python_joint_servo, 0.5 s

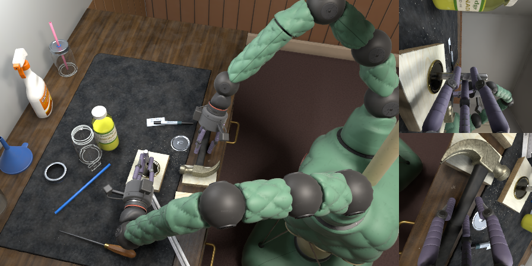R joints -26 36 14 100 13 22 23, 489 145 28, 9 46 -88, 14 87 47, 45. L joints 38 47 5 80 68 85 157, 599 305 81, 42 -91 -2, 46 19 87, 22. Torso joints 49. Camera 141 778 1114, 29 -51 -81, -87 -50 0
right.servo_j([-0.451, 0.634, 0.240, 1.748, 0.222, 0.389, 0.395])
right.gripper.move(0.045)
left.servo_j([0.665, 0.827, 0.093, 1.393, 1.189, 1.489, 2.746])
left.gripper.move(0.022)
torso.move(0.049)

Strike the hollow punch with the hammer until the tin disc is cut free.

right.servo_j([-0.458, 0.629, 0.245, 1.761, 0.185, 0.359, 0.425])
right.gripper.move(0.062)
left.servo_j([0.665, 0.826, 0.094, 1.394, 1.185, 1.483, 2.745])
left.gripper.move(0.000)
